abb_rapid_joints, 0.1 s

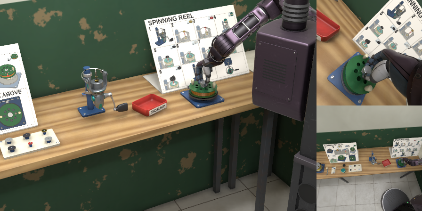R joints 102 50 -134 112 38 -54 102, 507 -229 831, -1 0 -100, 97 -24 -1, 17, tips 13 24 104, 20 54 106, 4 53 105, -8 35 48, -18 34 43. Torso joints 629. Base. Camera -491 1082 1620, 60 -64 -48, -73 -68 -2
MoveAbsJ [101.7,50.2,-134.1,112.0,37.8,-53.9,102.4], vmax, fine, tool0;
g_MoveTo 16.8;
Set_thumb [12.5,24.2,104.4];
Set_index [19.8,54.0,105.6];
Set_middle [4.5,53.2,104.7];
Set_ring [-7.9,34.6,48.2];
Set_little [-17.9,34.4,43.3];
Set_torso [628.5];
Set_base [0.0,0.0,0.0];

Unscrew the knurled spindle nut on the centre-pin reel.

MoveAbsJ [99.0,58.2,-129.1,109.1,43.2,-35.3,67.2], vmax, fine, tool0;
g_MoveTo 2.0;
Set_thumb [15.7,46.5,96.3];
Set_index [17.5,40.1,100.6];
Set_middle [4.6,45.2,100.7];
Set_ring [-8.9,35.6,47.2];
Set_little [-17.7,34.5,43.2];
Set_torso [626.3];
Set_base [-0.1,0.1,0.0];
